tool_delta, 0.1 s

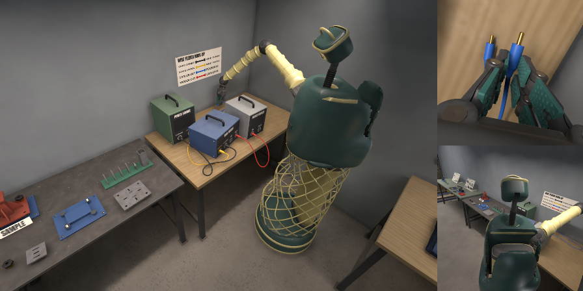R 24 1038 1900, -15 98 -8, -76 -6 65, 15. Base. Camera 1124, 1 64 77, 100 -1 0

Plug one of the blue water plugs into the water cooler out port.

R513493444493500512493 B500500500
